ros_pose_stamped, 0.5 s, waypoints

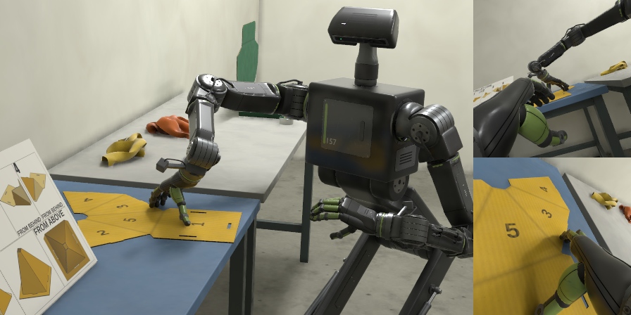R 554 -213 -4, 5 -1 -100, -20 -98 0, 96, tips 19 -37 106, 21 130 107, 4 132 107, -13 131 104, -31 125 83. L 331 113 13, 13 -81 -57, -42 47 -78, 62, tips 15 -8 124, 21 -85 126, 4 -85 125, -12 -86 122, -27 -88 109. Base. Camera 1872 1181 659, -72 -64 -25, -67 74 3
right_pose: {position: {x: 0.5538, y: -0.2128, z: -0.0042}, orientation: {x: 0.995, y: -0.099, z: 0.025, w: 0.003}}
right_gripper: {position: 0.0960}
right_thumb: {thumb_x: 0.0186, thumb_y: -0.0372, thumb_z: 0.1061}
right_index: {index_x: 0.0210, index_y: 0.1304, index_z: 0.1066}
right_middle: {middle_x: 0.0043, middle_y: 0.1321, middle_z: 0.1072}
right_ring: {ring_x: -0.0127, ring_y: 0.1311, ring_z: 0.1044}
right_little: {little_x: -0.0308, little_y: 0.1252, little_z: 0.0831}
left_pose: {position: {x: 0.3309, y: 0.1129, z: 0.0130}, orientation: {x: 0.221, y: -0.857, z: 0.464, w: 0.044}}
left_gripper: {position: 0.0620}
left_thumb: {thumb_x: 0.0150, thumb_y: -0.0084, thumb_z: 0.1245}
left_index: {index_x: 0.0210, index_y: -0.0854, index_z: 0.1257}
left_middle: {middle_x: 0.0041, middle_y: -0.0853, middle_z: 0.1254}
left_ring: {ring_x: -0.0125, ring_y: -0.0858, ring_z: 0.1216}
left_little: {little_x: -0.0273, little_y: -0.0876, little_z: 0.1091}
base: {forward: 0.0000, left: 0.0000, turn_left: 0.000}

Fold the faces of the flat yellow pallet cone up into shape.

right_pose: {position: {x: 0.5226, y: -0.2092, z: -0.0114}, orientation: {x: 0.997, y: 0.073, z: 0.019, w: -0.002}}
right_thumb: {thumb_x: 0.0125, thumb_y: -0.0351, thumb_z: 0.1072}
right_index: {index_x: 0.0212, index_y: 0.1285, index_z: 0.1081}
right_middle: {middle_x: 0.0042, middle_y: 0.1282, middle_z: 0.1099}
right_ring: {ring_x: -0.0126, ring_y: 0.1304, ring_z: 0.1041}
right_little: {little_x: -0.0304, little_y: 0.1248, little_z: 0.0830}
left_pose: {position: {x: 0.3310, y: 0.1124, z: 0.0128}, orientation: {x: 0.221, y: -0.857, z: 0.463, w: 0.044}}
left_gripper: {position: 0.0616}
left_thumb: {thumb_x: 0.0148, thumb_y: -0.0088, thumb_z: 0.1244}
left_index: {index_x: 0.0210, index_y: -0.0852, index_z: 0.1252}
left_middle: {middle_x: 0.0041, middle_y: -0.0856, middle_z: 0.1253}
left_ring: {ring_x: -0.0125, ring_y: -0.0864, ring_z: 0.1216}
left_little: {little_x: -0.0275, little_y: -0.0883, little_z: 0.1091}
base: {forward: 0.0000, left: -0.0001, turn_left: 0.000}
